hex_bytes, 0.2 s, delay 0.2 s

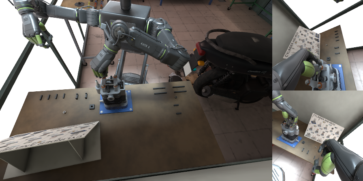R -402 403 527, 25 97 3, 12 0 -99, 15, tips 17 26 107, 17 68 108, 7 43 74, -10 40 66, -21 39 59. L -144 467 399, 1 100 0, 81 -1 59, 0, tips 8 -36 125, 23 -54 126, 7 -45 70, -10 -42 62, -22 -40 56. Base. Camera 1498, 3 83 55, 100 -3 0

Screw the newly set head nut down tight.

7FF805801800800800D64800800800800800800800800800800800800800800800800800800800800800F7582982B8037D87D6801800800800800800800800800800800800800
